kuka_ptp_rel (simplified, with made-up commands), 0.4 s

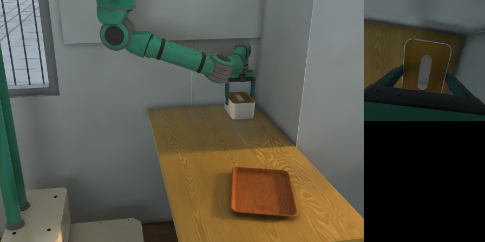R joints 14 69 -85 79 69 -91 -26, 669 270 62, 0 1 -100, 100 0 0, 121. Camera 40 -1680 804, 15 91 -39, 99 -16 0

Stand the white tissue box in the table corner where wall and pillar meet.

PTP_REL {A1 -0.04, A2 -0.06, A3 0.00, A4 -0.07, A5 -0.02, A6 0.06, A7 -0.01}
GRIP(128.0)
